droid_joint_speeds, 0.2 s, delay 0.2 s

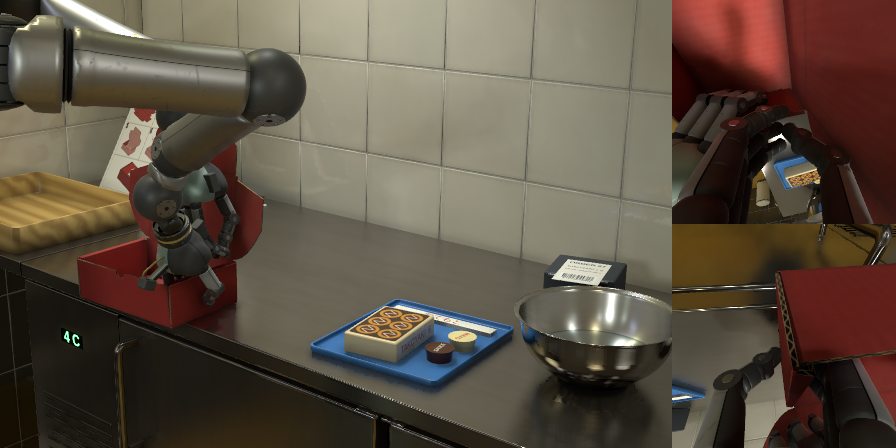R joints 84 34 -117 114 -45 -42 63, 524 -101 35, 48 13 -87, -10 99 9, 4, tips 0 -10 143, 23 12 145, 0 12 147, -23 12 146. L joints 99 1 -118 82 -49 7 -17, 568 -93 110, 13 -23 -97, 97 -17 17, 0, tips 0 6 144, 23 -4 146, 0 -8 147, -23 -3 146. Torso joints 820. Base. Camera -558 -1325 632, 73 63 -28, 65 -76 0

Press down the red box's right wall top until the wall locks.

[0.00, 0.00, 0.00, 0.00, 0.00, 0.00, 0.00, 1.00, 0.000, -0.008, 0.005, 0.000, 0.005, 0.002, 0.000, 0.005, 0.000, 0.000, 0.005, 0.002, -0.08, -0.01, -0.04, -0.05, 0.05, -0.04, -0.04, 1.00, 0.000, 0.000, 0.000, 0.000, 0.000, 0.000, 0.000, 0.000, 0.000, 0.000, 0.000, 0.000, 0.000, 0.000, 0.000, 0.00]
